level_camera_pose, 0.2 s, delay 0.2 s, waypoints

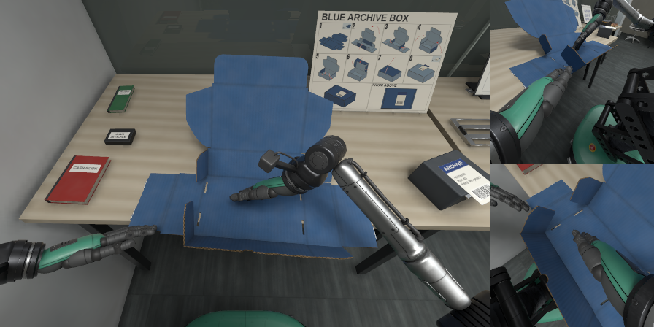R 27 478 201, -22 75 -62, -50 46 73, 29, tips 55 104 74, 27 143 97, 5 153 102, -17 145 97, -40 123 85. L -250 502 106, 57 74 -37, -58 3 -82, 29, tips 55 -104 74, 27 -143 97, 4 -153 102, -18 -145 97, -40 -123 85. Base. Head 0 45. Camera 1291, 0 79 62, 100 0 0
R507620300478575438450546573029t500500500i500500500m500500500r500500500l500500500 L438625276557574463442503418029t500500500i500500500m500500500r500500500l500500500 B500500500 E500500

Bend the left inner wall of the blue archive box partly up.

R507622299480571432449552569029t501499500m500501499r489487510l500501499 L434642271543589513451535420030t502500500m500499499r500499499 B500499500 E501500
